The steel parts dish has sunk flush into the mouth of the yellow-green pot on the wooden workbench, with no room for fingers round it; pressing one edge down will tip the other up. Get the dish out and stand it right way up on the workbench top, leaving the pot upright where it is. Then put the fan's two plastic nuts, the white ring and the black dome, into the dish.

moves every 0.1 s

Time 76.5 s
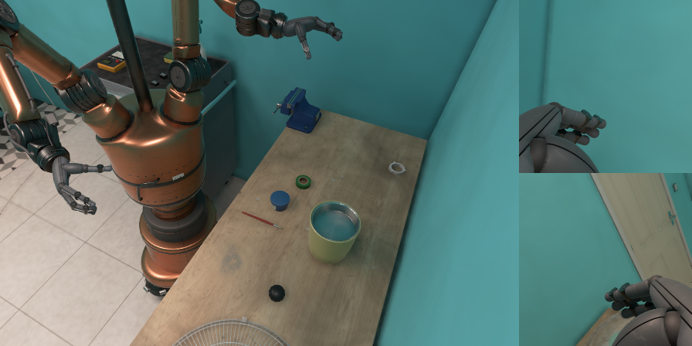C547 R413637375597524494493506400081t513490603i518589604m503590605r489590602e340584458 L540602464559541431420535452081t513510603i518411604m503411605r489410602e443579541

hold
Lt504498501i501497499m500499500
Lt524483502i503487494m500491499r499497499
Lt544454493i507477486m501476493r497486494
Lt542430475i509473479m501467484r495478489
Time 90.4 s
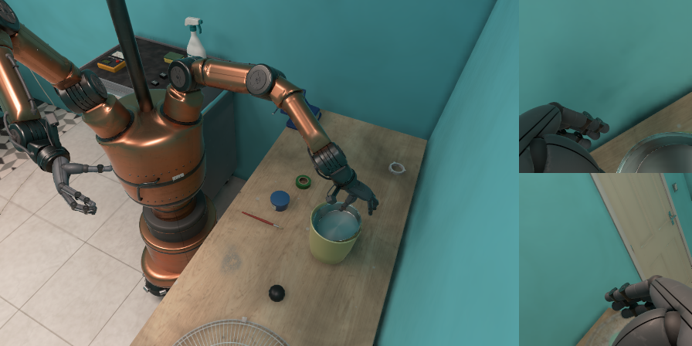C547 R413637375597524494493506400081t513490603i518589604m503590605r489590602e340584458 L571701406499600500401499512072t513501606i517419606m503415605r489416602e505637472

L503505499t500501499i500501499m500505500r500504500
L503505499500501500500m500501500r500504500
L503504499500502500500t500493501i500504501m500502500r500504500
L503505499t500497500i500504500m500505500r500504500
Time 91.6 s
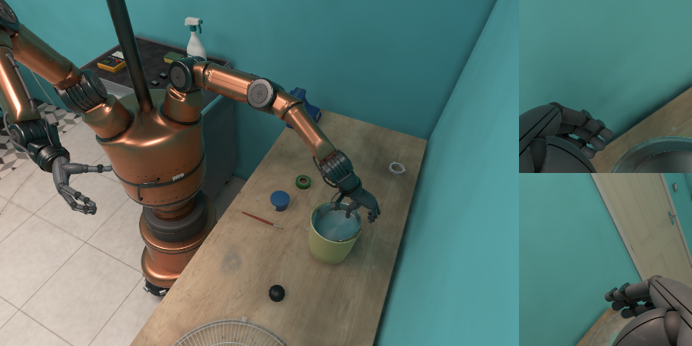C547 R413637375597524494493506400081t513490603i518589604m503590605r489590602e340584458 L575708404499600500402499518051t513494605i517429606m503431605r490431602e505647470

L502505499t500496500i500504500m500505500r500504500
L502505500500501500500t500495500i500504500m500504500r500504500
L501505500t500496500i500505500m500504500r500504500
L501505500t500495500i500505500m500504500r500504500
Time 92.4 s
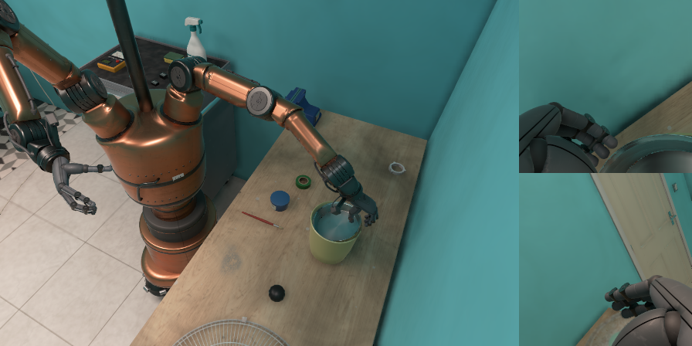C547 R413637375597524494493506400081t513490603i518589604m503590605r489590602e340584458 L576713404498600501402498520029t513483605i517441606m504441605r490441602e504652468

L500504500t500495500i500505500m500505500r500505500
L498501501t500494500i500505500m500505500r500505500
L498499502t500494500i500506500m500505500r500505500
L498499501t500494500i500505500m500505500r500505500
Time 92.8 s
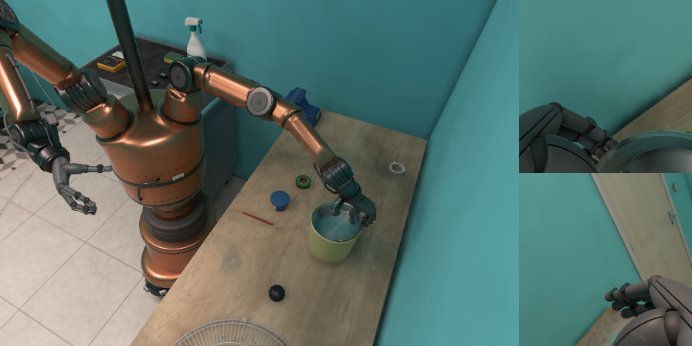C547 R413637375597524494493506400081t513490603i518589604m503590605r489590602e340584458 L576714404498600501402498520017t513477605i517447606m504447605r490447602e504652469

Lt500494500i500507500m500505500r500505500
L500499500t500494500i500507500m500505500r500505500
Lt500494500i500507500m500501500r500505500
L500499500t500494499i500502499r500505500
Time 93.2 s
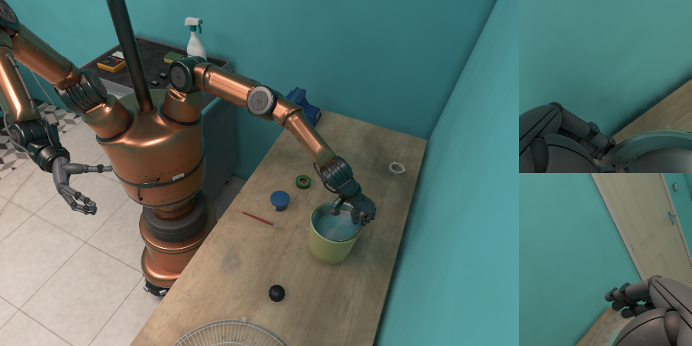C547 R414637375597524494493506400081t513490603i518589604m503590605r489590602e340584458 L576714404498600501402498520005t513470605i517453607m504451606r490453602e504651469

Lt500494500r500505500
Lt500495499i500505498m500502499r500506500
Lt501490496i500511497m500505498r500505499
Lt502480490i499517494m500508497r501505498
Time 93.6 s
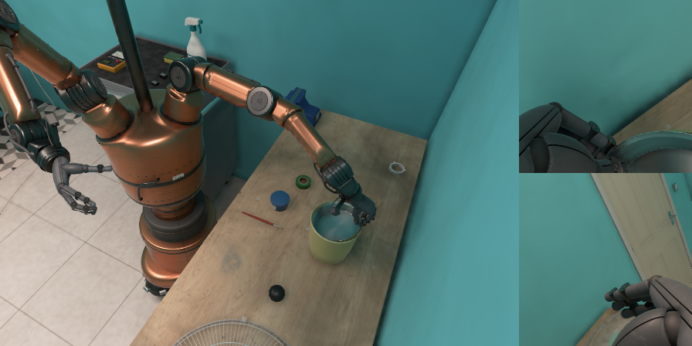C547 R414637375597524494493506400081t513490603i518589604m503590605r489590602e340584458 L576714404498600501402498520000t513466605i518455606m504452605r489457603e504652468

Lt504472484i498520491m500509496r501506497
L499496500m500507496
L498492500i499520490m501508496
L498489501
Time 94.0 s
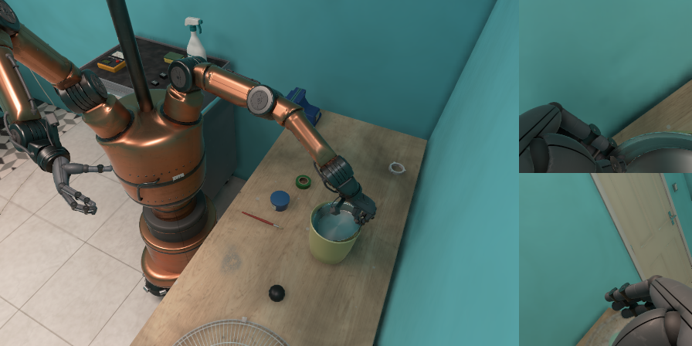C547 R414637375597524494493506400081t513490603i518589604m503590605r489590602e340584458 L576713404498600501402498520000t512465604i518456606m503454605r489458603e505651469

L498488501m501507497
L498485501
L498480501500500501500
L499476501500500502500
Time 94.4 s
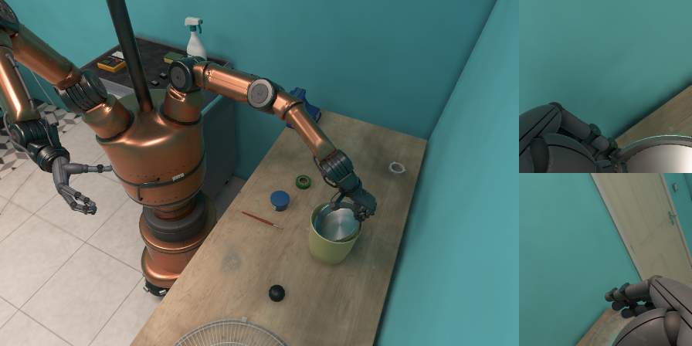C547 R413637375597524494493506400081t513490603i518589604m503590605r489590602e339584458 L575707404498600501402498520000t513466604i518457606m504455604r489460602e505646470

L499473501500500503500
L498470501500500503500i498518491m500506498r500501500
L496471501501500503500t504470483i498519491m500504498
L497473501501500503500
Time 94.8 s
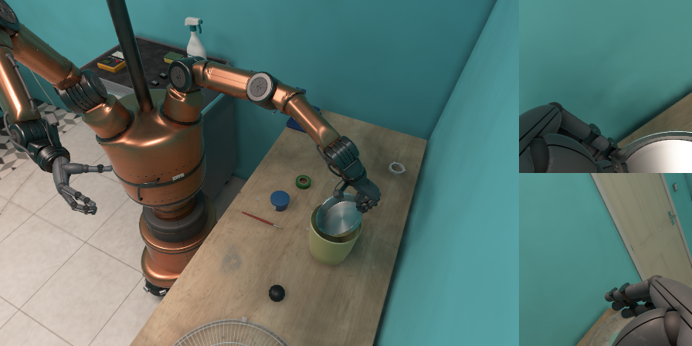C547 R414637375597524494493506400081t513490603i518589604m503590605r489590602e340584458 L574696404494600501402494520000t513466604i518457606m503455605r489461602e504642470

L498476501501500503500
L499484501
hold
L499497501500500501500
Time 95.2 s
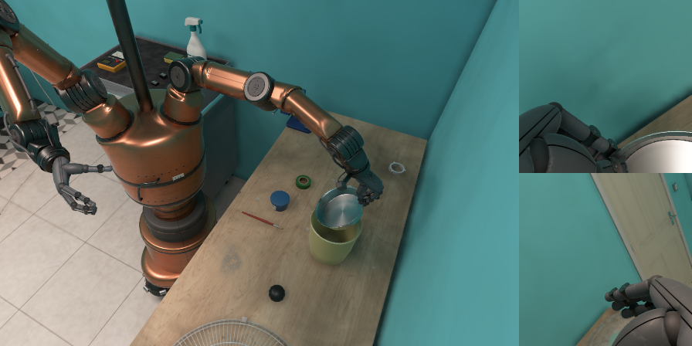C547 R414637375597524494493506400081t513490603i518589604m503590605r489590602e340584458 L574689404492600502402492520000t513466604i517457606m503455604r489461602e503641468

hold
hold
hold
hold
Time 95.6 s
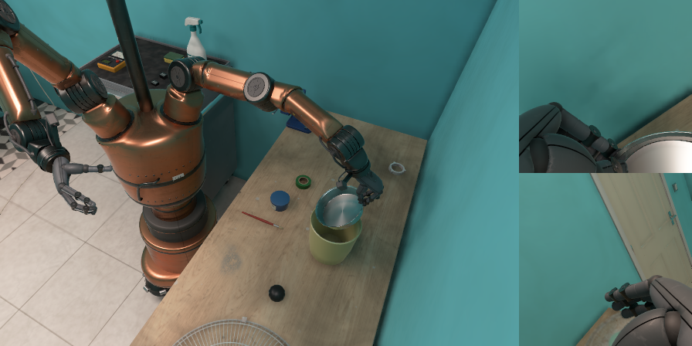C547 R414637375597524494493506400081t513490603i518589604m503590605r489590602e340584458 L574689404491600502402491520000t513466604i517457606m503455604r489461602e503641468

hold
L499498501
hold
hold
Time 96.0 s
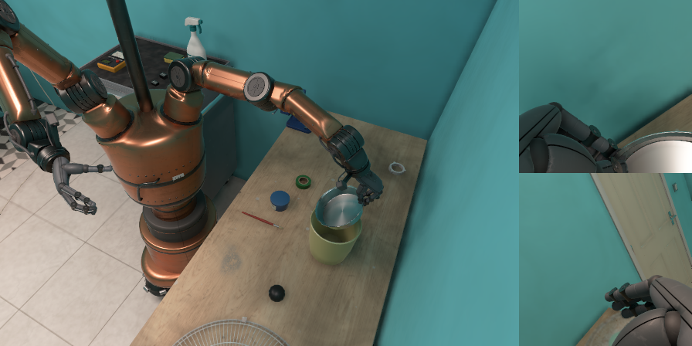C547 R414637375597524494493506400081t513490603i518589604m503590605r489590602e340584458 L573689404491600502402491520000t513466604i517457606m503455604r489461602e503641468

L497499501500500501500
L487500500501501504500
L476501499501503507500
L464503497502505509500
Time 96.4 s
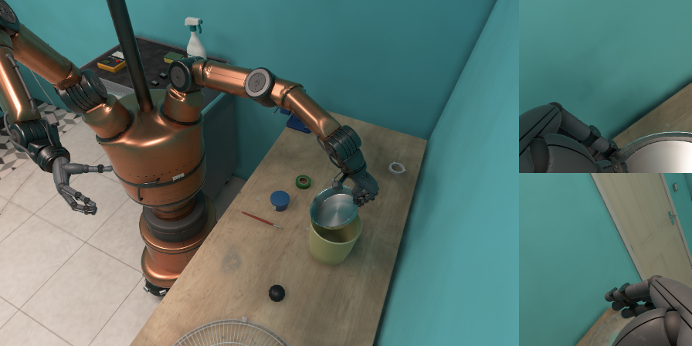C547 R414637375597524494493506400081t513490603i518589604m503590605r489590602e340584458 L568689404487599503403486522000t513466604i517456606m503455604r489461602e503637471

L456503496503506511500t504471484i498520490r501502499
L452504495503507513500
L452505496503507513500
L453508496503506513500
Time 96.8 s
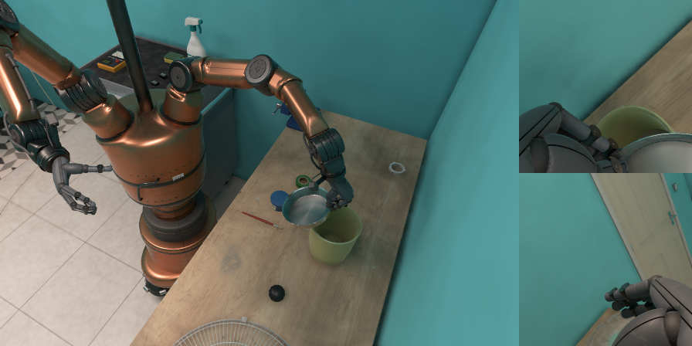C547 R414637375597524494493506400081t513490603i518589604m503590605r489590602e340584458 L548692402471595509410469530000t513466604i518457606m503455604r490461602e504631475

L455512496503506513500i497520490r500501500
L457519496503506512500
L461527496503506511500
L468534497502505509500
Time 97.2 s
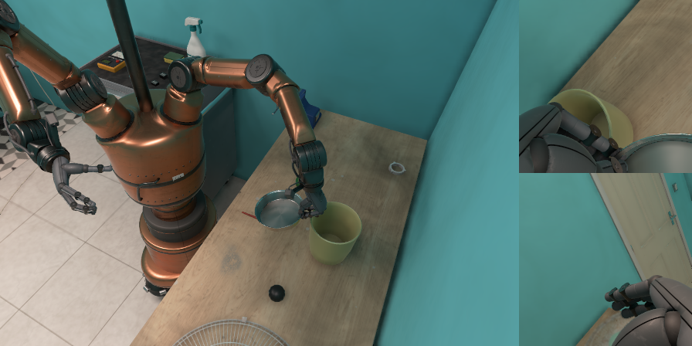C547 R413637375597524494493506400081t513490603i518589604m503590605r489590602e340584458 L529700400456588516419454536000t513466604i518457606m503455604r489461602e504632474

L474539498502503507500
L478543498502503506500
L481544498501503506500
L482544498501502506500
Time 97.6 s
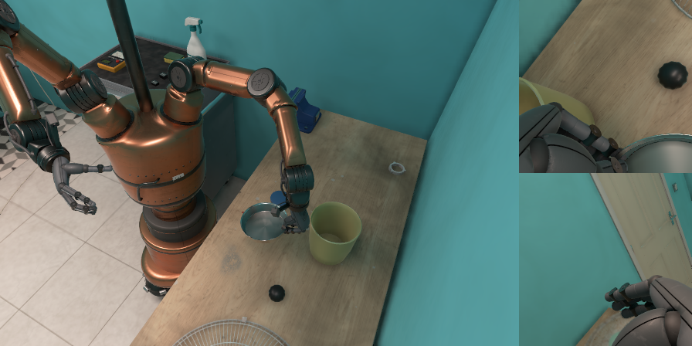C547 R414637375597524494493506400081t513490603i518589604m503590605r489590602e340584458 L519719399450584521426446539000t513466604i518457606m503455604r489460602e505642471

L482544499501502505500
L484541499501502504500
L488537499501502503500
L493530499
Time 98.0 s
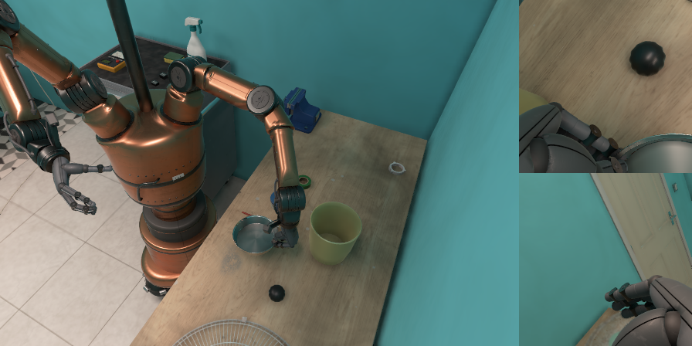C547 R414637375597524494493506400081t513490603i518589604m503590605r489590602e340584458 L512737398446580524430441540000t513466604i518457606m503455604r489460602e504654468

L497524500500500501500
L499519501
L500517501500500501500t505471484i497521489m501504499r501503499
L500513501
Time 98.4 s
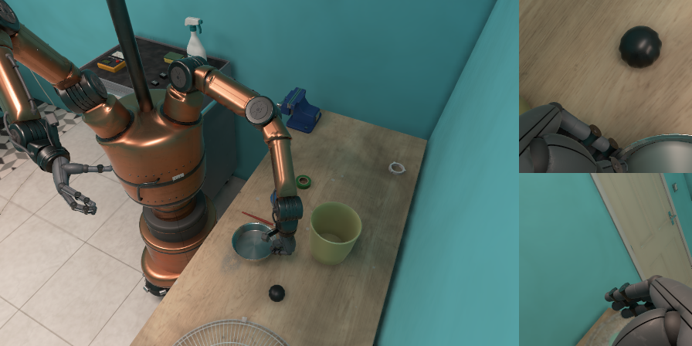C547 R414637375597524494493506400081t513490603i518589604m503590605r489590602e340584458 L512747398445580523430441540000t513466604i518457606m503455605r490460602e502661466

L499509500
L500503500
hold
L500499501
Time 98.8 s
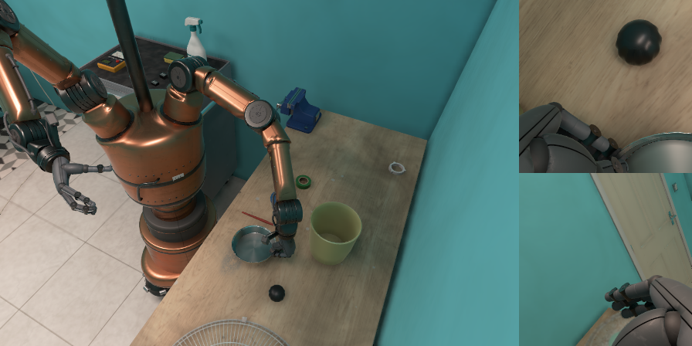C547 R414637375597524494493506400081t513490603i518589604m503590605r489590602e340584458 L511750398445580523431441541000t513466604i518457606m504455605r490461602e502663466

hold
hold
L500500500
L500501500
L499502501
